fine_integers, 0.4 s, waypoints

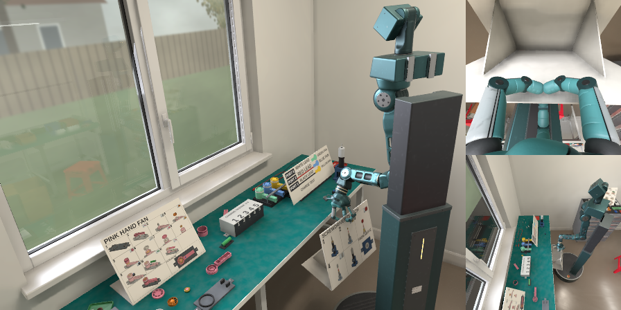R 196 118 814, -23 -11 -97, -3 -99 12, 3, tips 0 -8 132, 7 4 133, -11 6 135. Base. Camera -1091 918 1803, 91 -18 -37, -24 -97 -10
19583,11833,81368,30054,-684,-3541,261,0,-816,13244,720,415,13254,-1069,617,13457,0,0,0

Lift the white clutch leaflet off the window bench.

23811,3482,75186,29996,-3487,-3652,0,0,-449,12891,-171,-93,12507,272,-149,12379,28,0,-2
